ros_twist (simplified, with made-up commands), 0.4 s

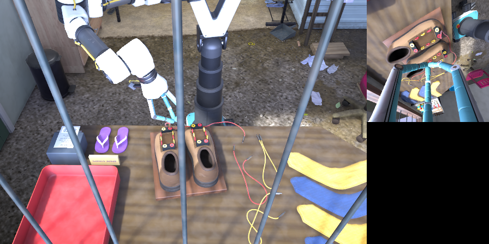R 512 -244 1031, -1 34 -94, -54 79 29, 1, tips 0 -7 199, 6 4 200, -6 4 200. Base. Camera 1298 -305 1835, -69 8 -72, 14 99 -2

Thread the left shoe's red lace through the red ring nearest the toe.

twist: {linear: {x: -0.038, y: 0.186, z: -0.003}, angular: {x: -0.19, y: -0.36, z: 1.22}}
gripper: {position: 0.001}
thumb: {thumb_x: 0.000, thumb_y: 0.000, thumb_z: 0.000}
index: {index_x: 0.000, index_y: 0.000, index_z: 0.000}
middle: {middle_x: 0.000, middle_y: 0.000, middle_z: 0.000}
cmd_vel: {linear: {x: 0.000, y: 0.000}, angular: {z: 0.000}}
